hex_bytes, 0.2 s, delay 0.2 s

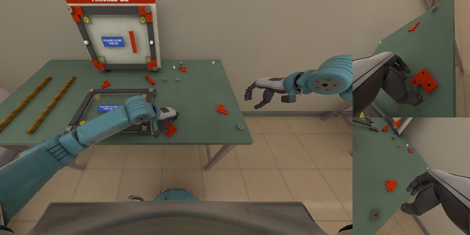R 319 363 333, 0 100 1, -31 -1 95, 34, tips 15 22 125, 24 71 125, 6 71 125. L -34 485 295, 0 100 0, -72 0 -70, 24, tips 16 -20 106, 16 -74 108, 6 -43 75. Base. Head 0 55. Camera 501, 0 82 57, 100 0 0

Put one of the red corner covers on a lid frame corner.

800800800800800800A618008008008008008008008008007F97FE805800800800BF6800800800800800800800800800800800800800800
